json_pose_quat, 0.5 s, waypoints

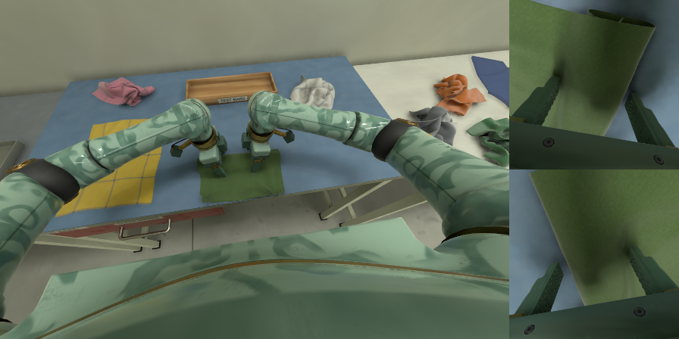R 431 -48 876, 1 18 -98, -100 -1 -1, 80. L 430 55 875, 0 -17 -99, 100 0 0, 80. Base. Camera 126 -10 1366, 47 -7 -88, -15 -99 0
{"right": {"position": [0.431, -0.048, 0.876], "rotation": [0.066, -0.708, 0.700, 0.059], "gripper": 0.080}, "left": {"position": [0.430, 0.055, 0.875], "rotation": [0.060, 0.706, 0.704, -0.060], "gripper": 0.080}, "base": [0.000, 0.000, 0.000]}

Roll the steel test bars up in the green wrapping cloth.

{"right": {"position": [0.430, -0.048, 0.877], "gripper": 0.074}, "left": {"position": [0.431, 0.055, 0.875], "gripper": 0.074}}
